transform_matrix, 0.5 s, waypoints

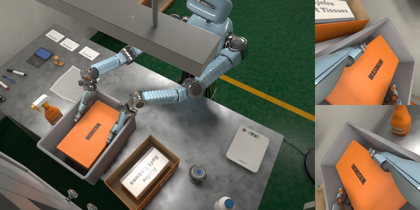R 748 -268 131, 26 94 -23, 63 -35 -69, 54, tips 57 140 61, 29 205 87, 5 218 91, -20 206 88, -44 176 77. L 751 -206 130, 27 -93 -23, -64 -35 69, 54, tips 57 -140 61, 29 -204 86, 5 -218 91, -20 -206 88, -44 -176 76. Camera 1036 287 1188, -44 -27 -86, -53 85 1
right matrix: 0.729 0.632 0.263 0.748 -0.036 -0.349 0.937 -0.268 0.684 -0.692 -0.231 0.131; gripper: 0.054; thumb: 0.057 0.140 0.061; index: 0.029 0.205 0.087; middle: 0.005 0.218 0.091; ring: -0.020 0.206 0.088; little: -0.044 0.176 0.077
left matrix: 0.723 -0.636 0.271 0.751 0.040 -0.353 -0.935 -0.206 0.690 0.687 -0.229 0.130; gripper: 0.054; thumb: 0.057 -0.140 0.061; index: 0.029 -0.204 0.086; middle: 0.005 -0.218 0.091; ring: -0.020 -0.206 0.088; little: -0.044 -0.176 0.076

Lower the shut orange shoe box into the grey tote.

right matrix: 0.720 0.637 0.274 0.749 0.009 -0.403 0.915 -0.271 0.694 -0.657 -0.297 0.126; thumb: 0.057 0.141 0.061; index: 0.029 0.203 0.088; middle: 0.005 0.218 0.092; ring: -0.019 0.206 0.088; little: -0.044 0.173 0.080
left matrix: 0.719 -0.636 0.279 0.750 -0.010 -0.411 -0.912 -0.204 0.695 0.653 -0.302 0.126; thumb: 0.056 -0.141 0.061; index: 0.030 -0.205 0.086; ring: -0.020 -0.202 0.094; little: -0.045 -0.176 0.077
